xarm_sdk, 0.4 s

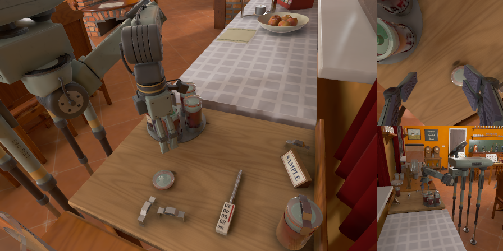R 546 11 111, -1 1 -100, 78 -62 -1, 76. Base. Camera 802 -331 504, -34 67 -66, 91 40 -7
arm.set_servo_cartesian([545.8, 11.1, 110.9, -179.5, -0.1, 51.5])
arm.set_gripper_position(537)
base.move(0.0, 0.0, 0.0)

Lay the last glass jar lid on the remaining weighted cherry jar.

arm.set_servo_cartesian([566.0, -50.1, 51.1, -180.0, -0.1, 46.0])
